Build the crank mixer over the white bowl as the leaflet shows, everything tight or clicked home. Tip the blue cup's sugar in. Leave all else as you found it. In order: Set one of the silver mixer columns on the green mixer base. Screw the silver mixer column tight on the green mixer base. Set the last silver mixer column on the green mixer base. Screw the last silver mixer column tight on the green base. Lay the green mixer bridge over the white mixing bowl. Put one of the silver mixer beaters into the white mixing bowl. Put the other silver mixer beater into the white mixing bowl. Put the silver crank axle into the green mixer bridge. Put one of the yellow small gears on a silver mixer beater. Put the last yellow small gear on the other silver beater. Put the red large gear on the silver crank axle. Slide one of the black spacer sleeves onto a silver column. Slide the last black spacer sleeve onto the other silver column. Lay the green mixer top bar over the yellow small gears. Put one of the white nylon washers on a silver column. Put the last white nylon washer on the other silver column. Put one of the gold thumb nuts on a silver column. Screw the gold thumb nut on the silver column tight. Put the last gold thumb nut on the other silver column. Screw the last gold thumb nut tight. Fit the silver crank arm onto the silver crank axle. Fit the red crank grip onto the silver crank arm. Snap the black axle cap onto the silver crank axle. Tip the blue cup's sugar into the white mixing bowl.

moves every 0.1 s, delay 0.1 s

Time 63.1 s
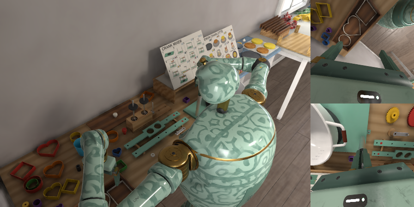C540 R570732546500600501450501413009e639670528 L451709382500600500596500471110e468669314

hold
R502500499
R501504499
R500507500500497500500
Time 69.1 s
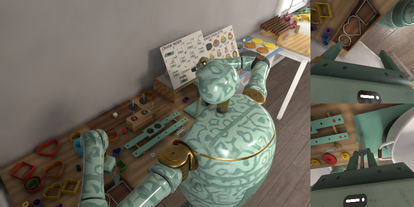C540 R570735546501600500576500565025e638668528 L451709382500600500596500471110e468669314

R498499500501551500500
R498499500500551500500e501500500
R499499500500550500500
R499499500500551500500
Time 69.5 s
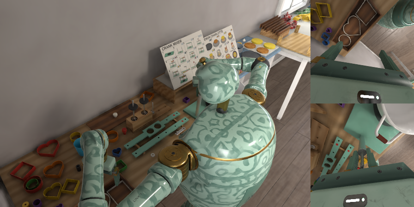C540 R569735546500600500600500493025e638669528 L451709382500600500596500471110e468669314

R499499500500551500500
R499499500500551500500
R499499500500551499500
R499499500500551499500
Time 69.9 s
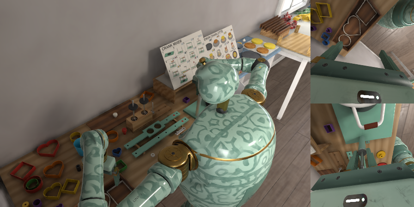C540 R569735546500600500566500424025e639671528 L451709382500600500596500471110e468669314

R499499499500551500500e500500500
R499499499499551500500
R499499499499551500500
R499499499500546500500
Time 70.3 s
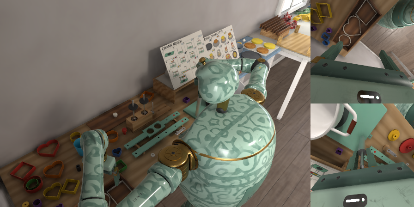C540 R569735546500600500493500400025e638672528 L451709382500600500596500471110e468669314

R499499499499528500500
R499499499499510500500
hold
R499499499500500501500
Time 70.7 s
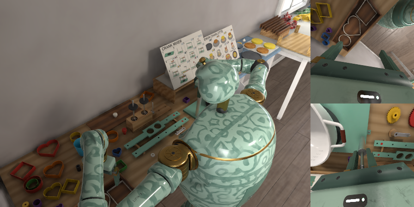C540 R569735546501600500450501414025e638673528 L451709382500600500596500471110e468669314

hold
hold
R499499499500499501515
hold
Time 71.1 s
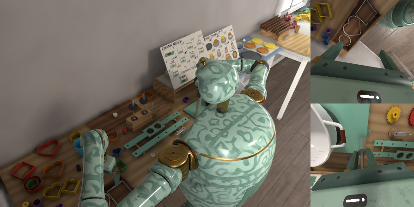C540 R569735546500600500449501414025e638673528 L451709382500600500596500471110e468669314

hold
hold
R501500500499496500500
R501500500500478500500
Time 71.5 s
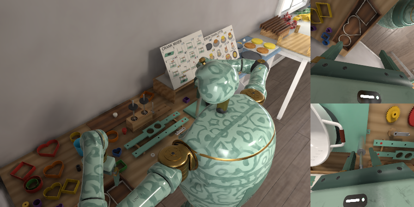C540 R569735546500600500450500413040e638673528 L451709382500600500596500471110e468669314

R500501499500459500500
R500500499500451500500e498495501
R500500500500449500500
R500499500500450501500
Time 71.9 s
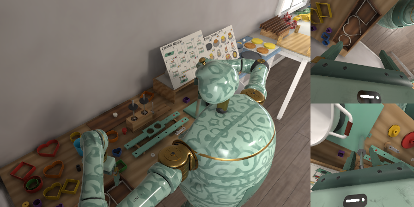C540 R569735546500600500500500400040e638672528 L451709382500600500596500471110e468669314

R501500500500450501500
R501500500501449500500
R500499500501449500500
R500499500500450500500e498494501
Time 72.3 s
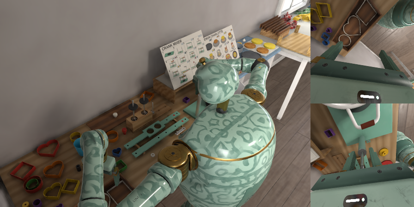C540 R569735546500600500563500422040e638671528 L451709382500600500596500471110e468669314

R500500500500449500500
R500499500500449501500
R501500499500449500500
R501500500500450500500
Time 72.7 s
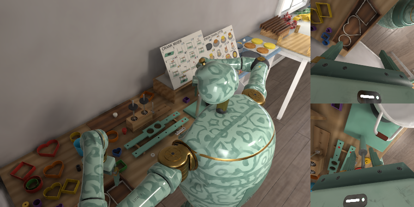C540 R569735546500600500600500500040e638669528 L451709382500600500596500471110e468669314

R500499500500449500500
R500499500500449501500
R500500500500450501500e500494500
R500500500500449500500
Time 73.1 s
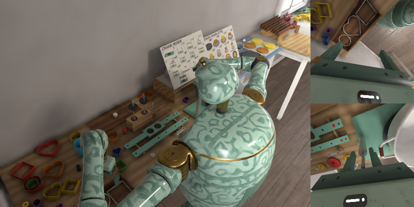C540 R569735546500600500571500570040e638669528 L451709382500600500596500471110e468669314

R500499500500449500500
R500500500500449500500
R501500500500450501500
R501499500500450501500
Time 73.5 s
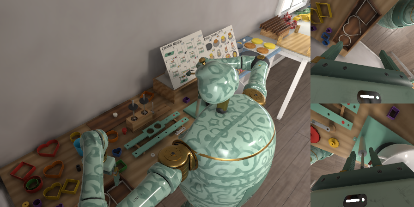C540 R569735546500600500511500599040e637667528 L451709382500600500596500471110e468669314

R500499499500449500500
R500500499500449500500e498495501
R500500500500449500500
R501499500500450500500
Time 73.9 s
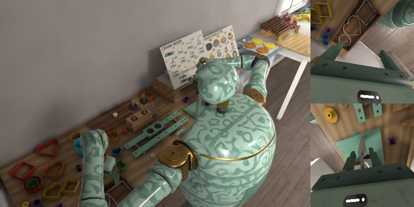C540 R569735546500600500438500578040e637666528 L451709382500600500596500471110e468669314

R501499500500449500500
R500500500500449500500
R500500500500450500500
R500499500500450500500e498495499
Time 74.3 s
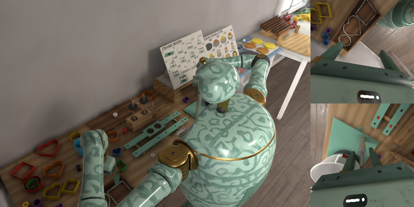C540 R569735546500600500400500502040e637665528 L451709382500600500596500471110e468669314

R500499500500453500460
R500500500500470500500
hold
R500500499
